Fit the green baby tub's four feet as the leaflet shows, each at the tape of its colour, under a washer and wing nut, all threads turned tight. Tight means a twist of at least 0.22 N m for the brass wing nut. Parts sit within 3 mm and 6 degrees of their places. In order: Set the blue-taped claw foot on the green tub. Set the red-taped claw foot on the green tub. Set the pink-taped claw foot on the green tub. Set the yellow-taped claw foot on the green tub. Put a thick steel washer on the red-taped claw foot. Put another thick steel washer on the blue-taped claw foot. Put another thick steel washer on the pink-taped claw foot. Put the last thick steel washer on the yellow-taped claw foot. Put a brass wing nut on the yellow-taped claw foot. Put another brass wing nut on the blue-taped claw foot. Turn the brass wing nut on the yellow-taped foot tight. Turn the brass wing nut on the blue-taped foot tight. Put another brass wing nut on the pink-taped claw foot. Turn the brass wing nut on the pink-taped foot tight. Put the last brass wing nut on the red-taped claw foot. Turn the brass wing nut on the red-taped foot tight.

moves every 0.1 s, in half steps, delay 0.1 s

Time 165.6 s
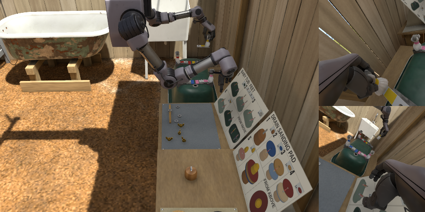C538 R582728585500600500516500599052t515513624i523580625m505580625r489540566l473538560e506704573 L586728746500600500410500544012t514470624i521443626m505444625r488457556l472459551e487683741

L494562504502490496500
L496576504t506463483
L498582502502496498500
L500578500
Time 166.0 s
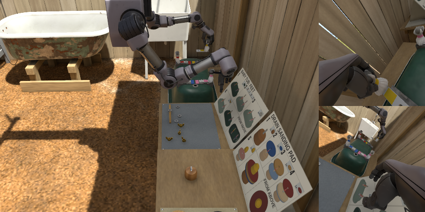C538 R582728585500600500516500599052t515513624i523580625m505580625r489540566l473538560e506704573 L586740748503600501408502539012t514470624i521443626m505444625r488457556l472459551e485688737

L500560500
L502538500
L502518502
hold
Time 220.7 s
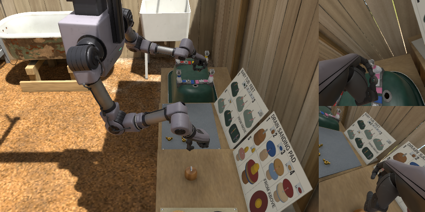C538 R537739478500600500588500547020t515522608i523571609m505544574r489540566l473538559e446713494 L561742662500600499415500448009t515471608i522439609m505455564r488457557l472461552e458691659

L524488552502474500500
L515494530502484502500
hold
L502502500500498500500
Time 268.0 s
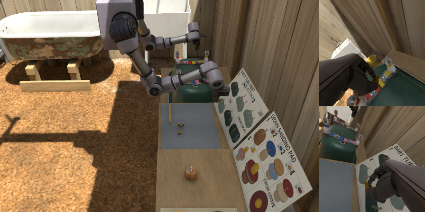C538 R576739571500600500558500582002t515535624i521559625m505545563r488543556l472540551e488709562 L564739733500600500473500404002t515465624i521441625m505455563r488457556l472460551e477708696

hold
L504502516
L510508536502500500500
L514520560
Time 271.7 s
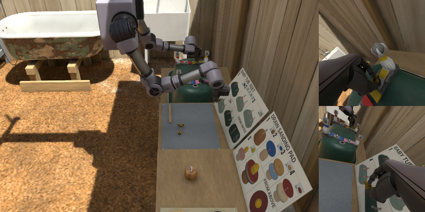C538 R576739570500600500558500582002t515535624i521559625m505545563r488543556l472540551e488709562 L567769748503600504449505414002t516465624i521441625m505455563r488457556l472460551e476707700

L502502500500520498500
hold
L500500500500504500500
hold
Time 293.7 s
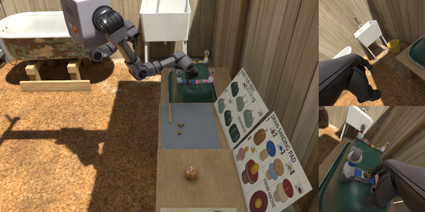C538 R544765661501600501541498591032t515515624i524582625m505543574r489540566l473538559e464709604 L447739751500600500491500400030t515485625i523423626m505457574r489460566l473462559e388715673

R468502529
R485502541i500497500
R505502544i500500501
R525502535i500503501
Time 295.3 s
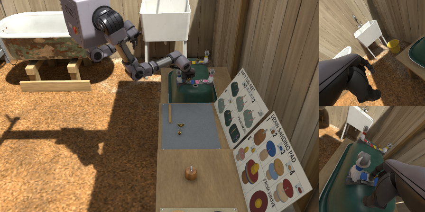C538 R539766664501600501541499591028t515515624i523573625m505543574r489540566l473538559e459710605 L446739751500600500491500400030t515485625i523423626m505457574r489460566l473462559e388715673

R526500534i500503501
R538500515i501506501
R543498497i501508501
R540498476i501506500
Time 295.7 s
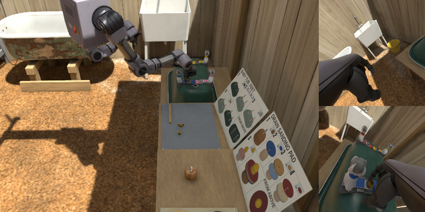C538 R543766670500600501540499592028t515515624i523575625m505543574r489540566l473538559e464707610 L446739751500600500491500400030t515485625i523423626m505457574r489460566l473462559e388715672

R525498462i500504500
R502500458
R481500463i500498500
R467502478i500495500
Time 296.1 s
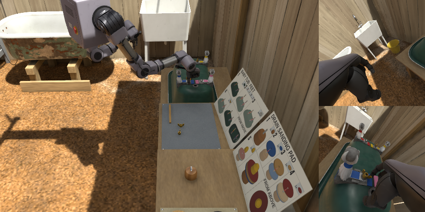C538 R546766663501600501540499591033t515515624i524584626m505543574r489540566l473538559e467707606 L447739751500600500491500400030t515485625i523423626m505457574r489460566l473462559e388715673

R459502497i499493500
R462504518i499492500
R471504533i499493500
R489502543i500497500
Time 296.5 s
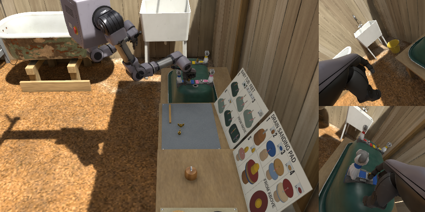C538 R540766663501600501541499591029t515515624i523576626m505543574r489540566l473538559e460710604 L447739751500600500491500400030t515485625i523423626m505457574r489460566l473462559e388715673

R510500543
R530500532i500503500
R539500517i501506500
R542498494i501508501
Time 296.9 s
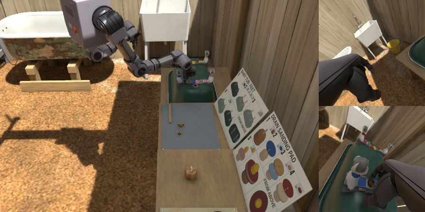C538 R542766670500600501540499592026t515515624i523570625m505543574r489540566l473538559e462707610 L446739751500600500491500400030t515485625i523423626m505457574r489460566l473462559e388715672

R542496473i501507501
R521498461i501504500
R500500460
R484502470i500497500
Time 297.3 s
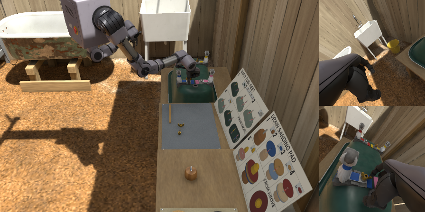C538 R547766665501600501540499591033t515515624i524583626m505543574r489540566l473538559e468706608 L447739751500600500491500400030t515485625i523423626m505457574r489460566l473462559e388715673

R479500481
R483500493i499492500
Ri499491500
Ri499491499
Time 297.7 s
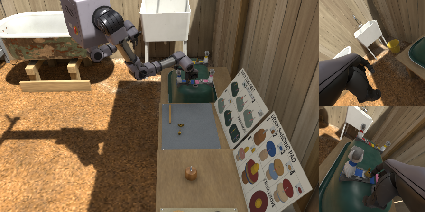C538 R544766661501600501541499591032t515515624i524582626m505543574r489540566l473538559e464709604 L447739751500600500491500400030t515485625i523423626m505457574r489460566l473462559e388715673

Ri499493499
R496502499
R489502498i500496500
R481502500
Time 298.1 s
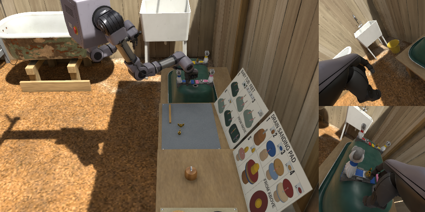C538 R544766661501600501541499591029t515515624i523576625m505543574r489540566l473538559e463709604 L447739751500600500491500400030t515485625i523423626m505457574r489460566l473462559e388715673

R475502510i500498500
R472502524
R480502534i500501500
R495502540i500503500
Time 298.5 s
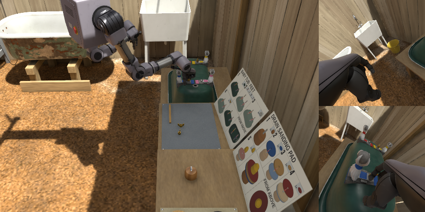C538 R539766664501600501541499591027t515515624i523572625m505543574r489540566l473538559e460710605 L447739751500600500491500400030t515485625i523423626m505457574r489460566l473462559e388715673

R515500536i501505500
R529500529i501506500
R537500513i501508501
R542498494i501508501
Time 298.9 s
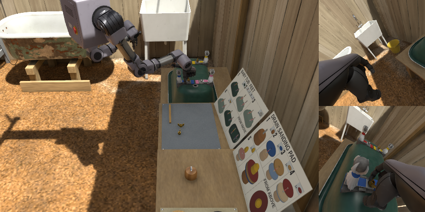C538 R542767670500600501540499592028t515515624i523574625m505543574r489540566l473538559e463707610 L446739751500600500491500400030t515485625i523423626m505457574r489460566l473462559e388715672

R533498479
R520498473
R507498476
R501500481i500497500
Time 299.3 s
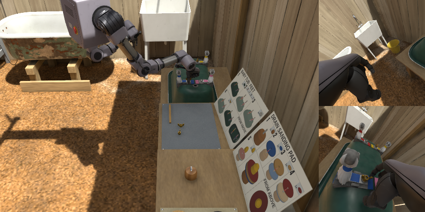C538 R547767666500600501540499592033t515515624i524583626m505543574r489540566l473538559e468706609 L446739751500600500491500400030t515485625i523423626m505457574r489460566l473462559e388715673

R502500489i500495500
R506498494i499493500
R504498491i499491500
R496498481i499490500
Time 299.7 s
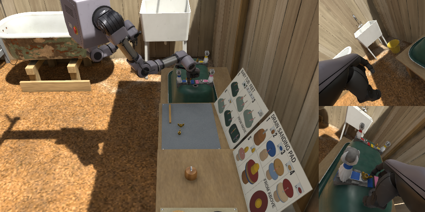C538 R547766665500600501540499591033t515515624i524584626m505543574r489540566l473538559e468707607 L446739751500600500491500400030t515485625i523423626m505457574r489460566l473462559e388715673

R485500476i499490499
R479500477i499489499
R473502482i499487499
R468502486i499484499
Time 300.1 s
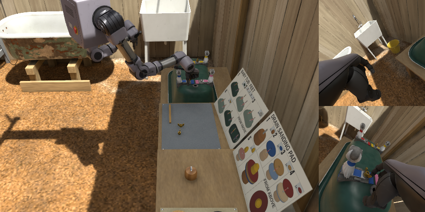C538 R545766661501600501541499591034t515515624i524586626m505543574r489540566l473538559e465709604 L447739751500600500491500400030t515485625i523423626m505457574r489460566l473462559e388715673

R465504491i498482498
R463506497i498479498
R461506501i498476497
R460506502i498474496
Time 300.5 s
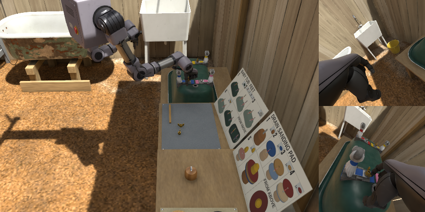C538 R543766660503600500543499590036t515515624i524588626m505543574r489540566l473538559e461710603 L448739751500600500491500400030t515485625i523423626m505457574r489460566l473462559e388715673

Ri498472496
Ri497471495
Ri497470495
Ri497469494
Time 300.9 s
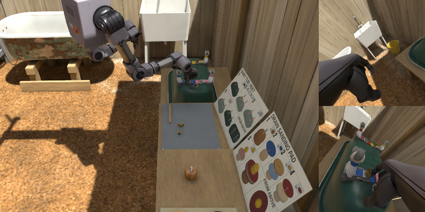C538 R543765660503600500544499590034t515515624i524586626m505543574r489540566l473538559e459710604 L448739751500600500491500400030t515485625i523423626m505457574r489460566l473462559e388715673

Ri497469493
Ri497469493
hold
hold
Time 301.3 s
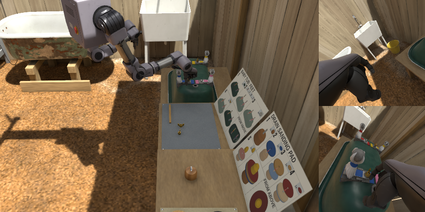C538 R543765661504600500544498590029t515515624i523575625m505543574r489540566l473538559e459710604 L448739751500600500491500400030t515485625i523423626m505457574r489460566l473462559e388715673

hold
R479514503 L485502490500510500500
R491512506i498478494 L477502480500522500500
R504510505i499482495 L471502468499536502500
R516502506i500496499 L472502460499546502500
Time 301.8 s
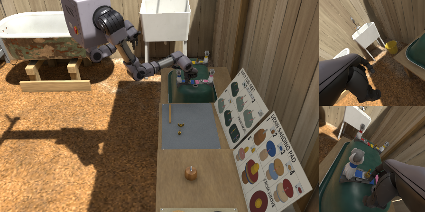C538 R543765662502600501543498590023t515515624i522564623m505543574r489540566l473538559e461710604 L446739749501600500484501401030t515485625i523423626m505457574r489460566l473462559e385715671

R529472507i502517505 L476500453500554500500
R521448504i502521505 L474500449500558500500
R506424502i502517503 L468500447498560499500
R498404499i501508501 L468500447498562499500
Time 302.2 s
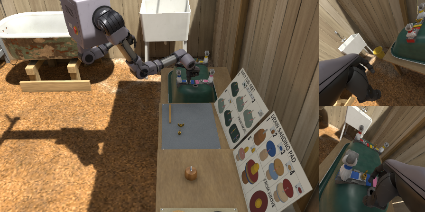C538 R547761662501600501541499591026t515515624i523569624m505543574r489540566l473538559e466708605 L440739740500600501449500414030t515485625i523423626m505457574r489460566l473462559e373715665

R479400488 L472500452498558499500
R457418471 L477500458498548499500
R435452457499500502500 L480500468498536499500
R427480454498500503500 L487500480498524499500
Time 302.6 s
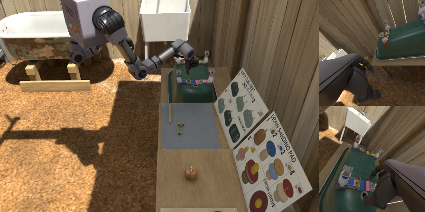C538 R542742660501600501541499591030t515515624i523577625m505543574r489540566l473538559e462709604 L434739730500600501419500441030t515485625i523423626m505457574r489460566l473462559e357713664

R441496463 L494500491499512502500
R457498474 L499500497
R480498487
R493500496 L500500500498500499500
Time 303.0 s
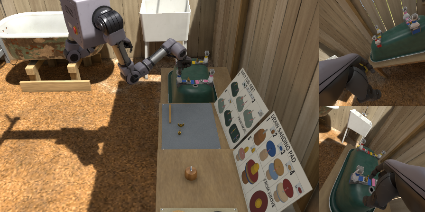C538 R530739652500600500541500591030t515515624i523577625m505543574r489540566l473538559e452713599 L433739727500600500413500451030t515485625i523423626m505457574r489460566l473462559e352712666

R500500500
hold
hold
B500496496
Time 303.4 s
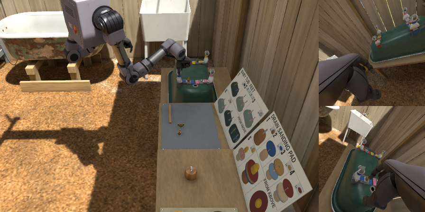C538 R529739652500600500541500591030t515515624i523577625m505543574r489540566l473538559e451713599 L433739727500600500413500451030t515485625i523423626m505457574r489460566l473462559e352712667

B500489490
B500479483
L503502495 B500471476
B500463468
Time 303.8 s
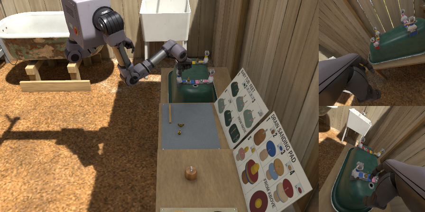C538 R532739645500600500543500590030t515515624i523577625m505543574r489540566l473538559e453713594 L437739723500600500412500453030t515485625i523423626m505457574r489460566l473462559e355712664

B500456462
B499449457
B499443451
B498439447
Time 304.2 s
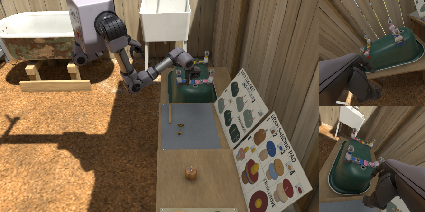C538 R543739616500600500552500585030t515515624i523577625m505543574r489540566l473538559e459713573 L457739704500600500407500463030t515485625i523423626m505457574r489460566l473462559e369712653

B498434442
B498430439
B498428438
B497427437
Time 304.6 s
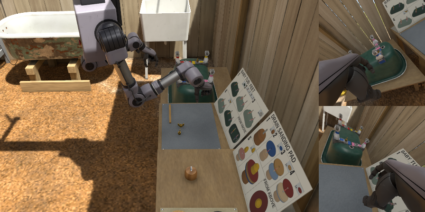C538 R553739568500600500566500576030t515515624i523577625m505543574r489540566l473538559e463713541 L483739669500600500402500478030t515485625i523423626m505457574r489460566l473462559e388712634

B497425435
B497427437
B498427438
B498431440
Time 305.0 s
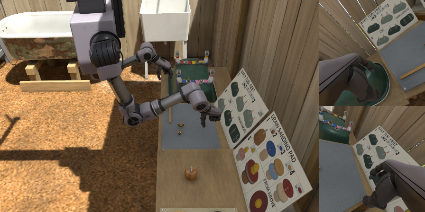C538 R555739514500600500578500562030t515515624i523577625m505543574r489540566l473538559e462713503 L505739626500600500400500496030t515485625i523423626m505457574r489460566l473462559e405712609

B498434443
B498440448
B499443451
B499450457
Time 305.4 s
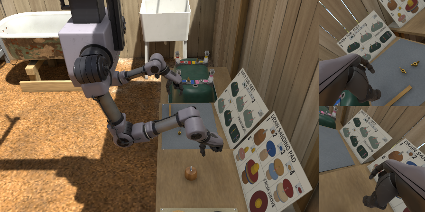C538 R549739466500600500587500548030t515515624i523577625m505543574r489540566l473538559e454713470 L517739584500600500401500513030t515485625i523423626m505457574r489460566l473462559e416712584

B499458463
B500464469
B500472476
B500481484
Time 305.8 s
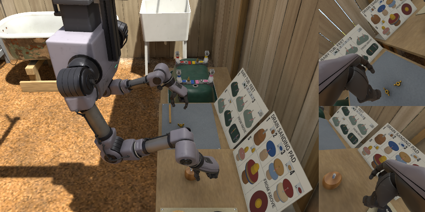C538 R539739433500600500592500538030t515515624i523577625m505543574r489540566l473538559e446713449 L521739555500600500403500524030t515485625i523423626m505457574r489460566l473462559e421712567

B500490490
hold
hold
hold
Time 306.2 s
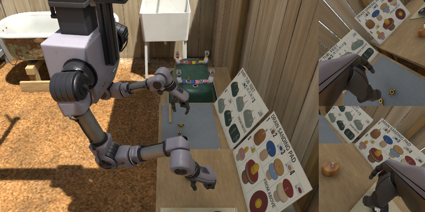C538 R536739424500600500594500535030t515515624i523577625m505543574r489540566l473538559e444713443 L522739546500600500404500527030t515485625i523423626m505457574r489460566l473462559e422712562

hold
hold
R500500500
hold
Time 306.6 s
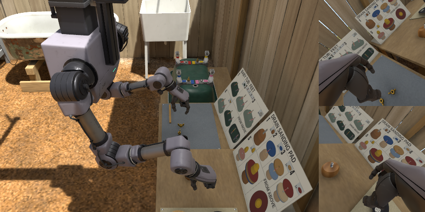C538 R536739425500600500594500535030t515515624i523577625m505543574r489540566l473538559e444713444 L522739547500600500404500527030t515485625i523423626m505457574r489460566l473462559e422712562

hold
L500518502t500495500i500503500
L500538502t500493500i500505500
L499564504
L499582506t500495500i500505500
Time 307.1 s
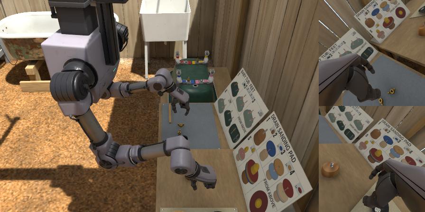C538 R536739425500600500594500535030t515515624i523577625m505543574r489540566l473538559e444713444 L522743547500600500404500527025t515481625i523425626m505457574r489460566l473462559e421711562

L500588508t500497499
L499582506t501485497i499515497m500500498r500499498l500500499
L499564504t500499500i500502500m500500501r500500501l500501500
L498546502t500493499i499508498m500500499r500500499
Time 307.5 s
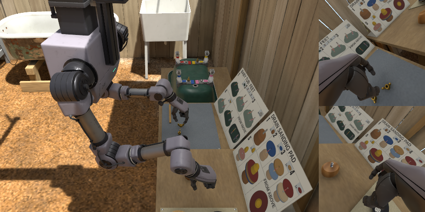C538 R536739425500600500594500535030t515515624i523577625m505543574r489540566l473538559e444713444 L522760548499600500404499527015t516474624i522432625m505457574r489460565l473462559e419711563

L500522502t499507501i500494501m500500501r500500501l500500501
hold
Lr500500501
hold
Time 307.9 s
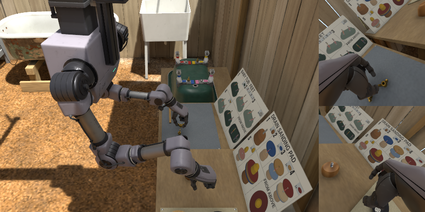C538 R536739425500600500594500535030t515515624i523577625m505543574r489540566l473538559e444713444 L522766549500600500404500527014t515474624i522433625m505457574r489460565l473462560e419711563

hold
hold
hold
L500500502
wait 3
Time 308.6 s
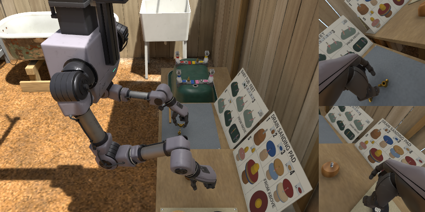C538 R536739425500600500594500535030t515515624i523577625m505543574r489540566l473538559e444713444 L522766549500600500404500527017t515476624i522431625m505457574r489460566l473462560e419711563

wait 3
L499514494
L496528489
L495540487
L498544488
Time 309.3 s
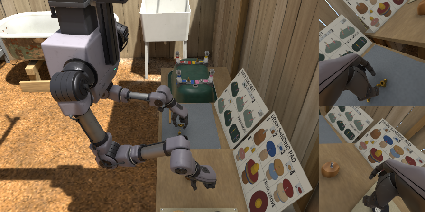C538 R536739425500600500594500535030t515515624i523577625m505543574r489540566l473538559e444713444 L522769548500600500404500527017t515476624i522431625m505457574r489460566l473462560e419711562

L499540494
L500528498
L500514500
hold
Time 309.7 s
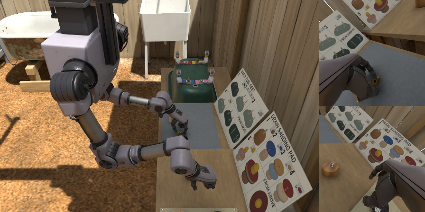C538 R536739425500600500594500535030t515515624i523577625m505543574r489540566l473538559e444713444 L522777546500600500404500527017t515476624i522431625m505457574r489460566l473462560e420711559

L500500500
hold
Lt500499500
Lt500495500i500503500
hold
Li500503500
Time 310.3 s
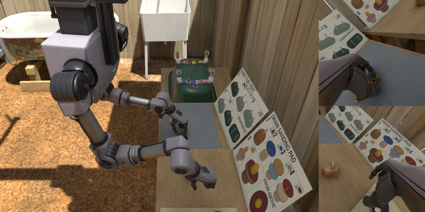C538 R536739425500600500594500535030t515515624i523577625m505543574r489540566l473538559e444713444 L522777547500600500404500527016t515475624i522432625m505457574r489460566l473462560e420711559

Lt500497500i500503500
Lt500497500i500503500
Lt500497500i500503500
Lt500497500i500503500
